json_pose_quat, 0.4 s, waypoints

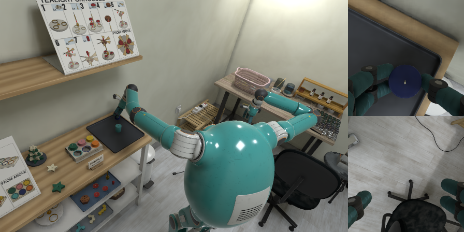R 306 -368 998, 14 -9 -99, 85 -51 16, 84, tips 0 -51 145, 12 50 146, -12 50 146. L 675 389 860, 21 31 -93, 82 -58 0, 29, tips 0 24 145, 12 -23 147, -12 -23 147. Base. Camera -515 613 1807, 70 -38 -60, -35 -92 17
{"right": {"position": [0.306, -0.368, 0.998], "rotation": [0.074, 0.867, 0.491, 0.036], "gripper": 0.084, "thumb": [0.000, -0.051, 0.145], "index": [0.012, 0.050, 0.146], "middle": [-0.012, 0.050, 0.146]}, "left": {"position": [0.675, 0.389, 0.860], "rotation": [0.089, -0.873, -0.450, -0.167], "gripper": 0.029, "thumb": [0.000, 0.024, 0.145], "index": [0.012, -0.023, 0.147], "middle": [-0.012, -0.023, 0.147]}, "base": [0.000, 0.000, 0.000]}

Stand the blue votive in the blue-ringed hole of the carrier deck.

{"right": {"position": [0.306, -0.368, 0.997], "gripper": 0.083}, "left": {"position": [0.669, 0.389, 0.871], "rotation": [0.133, -0.864, -0.407, -0.267], "gripper": 0.015, "thumb": [0.000, 0.013, 0.142], "index": [0.012, -0.014, 0.145], "middle": [-0.012, -0.014, 0.144]}}
